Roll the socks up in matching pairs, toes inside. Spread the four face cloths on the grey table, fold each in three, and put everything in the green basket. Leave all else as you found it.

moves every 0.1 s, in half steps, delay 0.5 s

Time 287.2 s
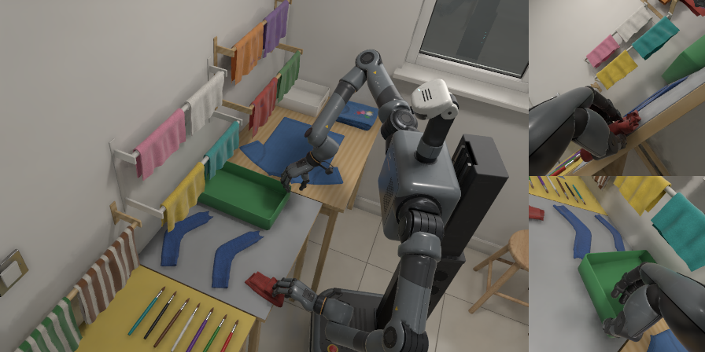C544 R547810553500600500401500489035t517521624i526572625m506572625r485573621e609703613 L532838454430564531558577474016t517469623i525437625m506436625r486441621e602765374

L500488500t500497500i500503500m500503500r500498500
L500486500t500494499i500504499m500502499r500501500
L500486500t502482495i499510497m500506498
L500488500t503471488i499517493m500509496r500503500
L500492500t504469486i498518493m500510496
L500494500i498519492
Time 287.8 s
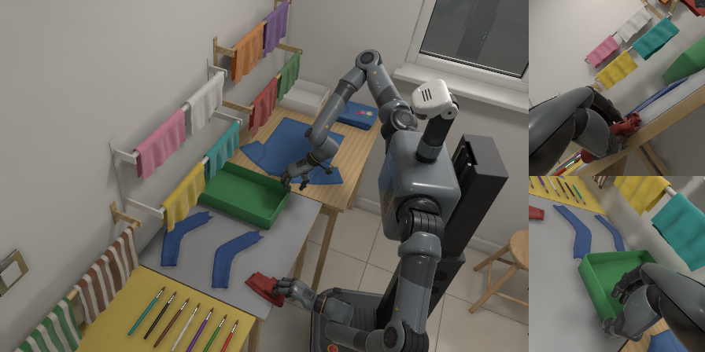C544 R547810553500600500401500489035t517521624i526572625m506572625r485573621e609703613 L532836454430564531559577474014t517468624i525438625m506438625r486442621e602764374

L500494500m500511496
Lr500502500
Lt504472486
Li498520492
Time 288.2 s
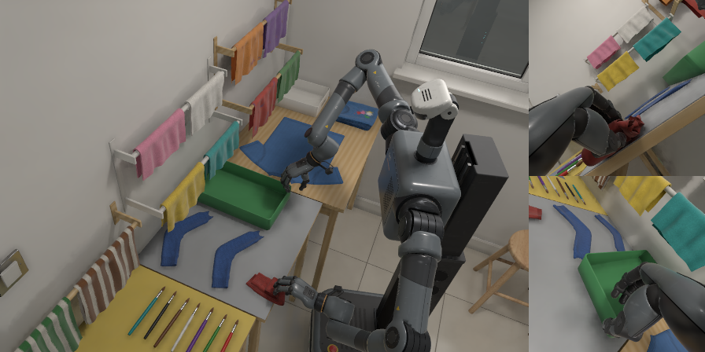C544 R547810553500600500401500489035t517521624i526572625m506572625r485573621e609703613 L533834454430564531559577474007t517462622i525439624m506439625r487444621e602762373

L498500501499500498500m500511495
L497494502495500487500r500501499
L495486503490500475500t504471486m500512495
L494476506488500472500
L493468508486500471500r500501500
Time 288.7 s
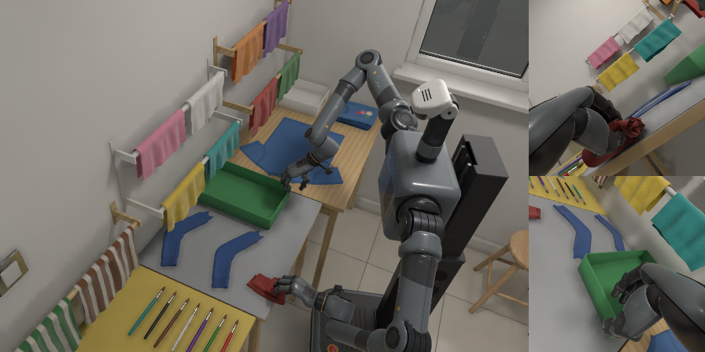C544 R547810553500600500401500489035t517521624i526572625m506572625r485573621e609703613 L533834454430564531559577474006t517462622i525439625m506439625r487445622e602762372

L493462511486500471500e488456486
L494458513487500470500
L491456517487500470500
L489454518487500473500
